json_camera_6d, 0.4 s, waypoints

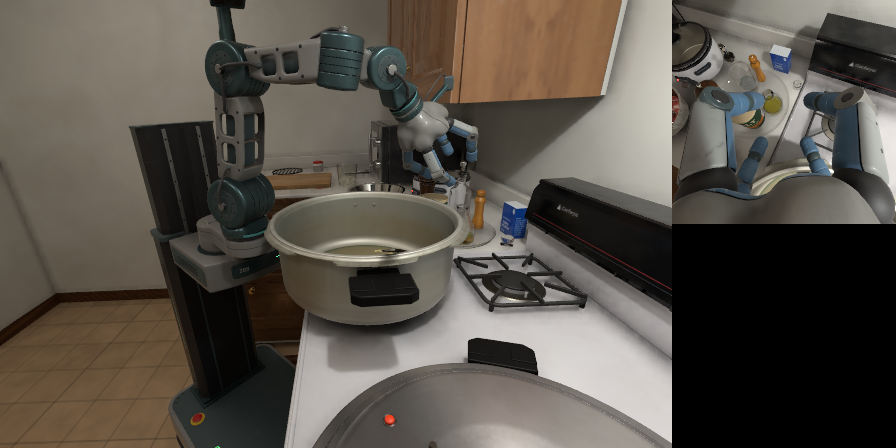R 245 -131 689, 65 53 55, -17 80 -58, 76, tips 0 -48 157, 47 0 157, 0 47 157, -47 0 157. Camera 1276, -5 -93 -35
{"arm": {"position": [0.245, -0.131, 0.689], "rotation": [0.742, -0.280, -0.610, -0.171, 0.800, -0.575], "gripper": 0.076, "thumb": [0.000, -0.048, 0.157], "index": [0.047, 0.000, 0.157], "middle": [0.000, 0.047, 0.157], "ring": [-0.047, 0.000, 0.157]}}

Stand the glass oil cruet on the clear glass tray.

{"done": true}
